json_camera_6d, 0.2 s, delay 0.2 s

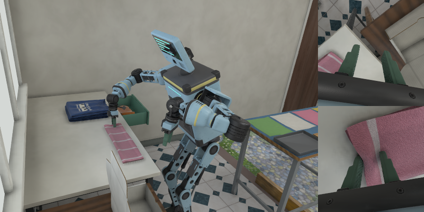R -348 147 1975, 1 97 25, 41 23 -88, 31. L 41 185 1319, -19 92 34, -41 24 -88, 41. Base. Camera 1769, 6 -91 -40
{"right": {"position": [-0.348, 0.147, 1.975], "rotation": [0.912, -0.110, 0.396, 0.411, 0.228, -0.883], "gripper": 0.031}, "left": {"position": [0.041, 0.185, 1.319], "rotation": [0.891, 0.307, -0.336, -0.414, 0.242, -0.877], "gripper": 0.041}, "base": [0.000, 0.000, 0.000]}

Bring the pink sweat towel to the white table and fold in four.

{"right": {"position": [-0.345, 0.150, 1.970], "rotation": [0.912, -0.111, 0.395, 0.408, 0.158, -0.899], "gripper": 0.018}, "left": {"position": [0.040, 0.184, 1.318], "rotation": [0.891, 0.307, -0.336, -0.414, 0.242, -0.877], "gripper": 0.041}, "base": [0.000, 0.000, 0.000]}
